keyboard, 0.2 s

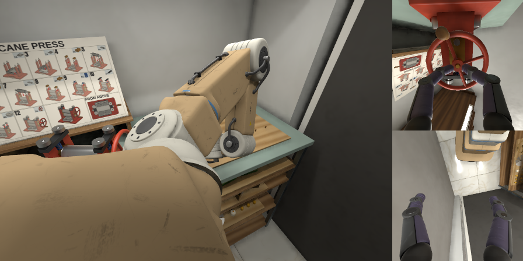R 348 181 -247, 0 100 0, -17 0 99, 126, tips 0 -74 146, 0 74 147. L -182 348 362, -99 11 -1, 1 0 -100, 15, tips 0 16 146, 0 -15 146. Base. Head 80 36. Camera 479, 0 59 81, 100 0 0

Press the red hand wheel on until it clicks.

L> x11 thumb 0 -5 -1 index 0 2 -1
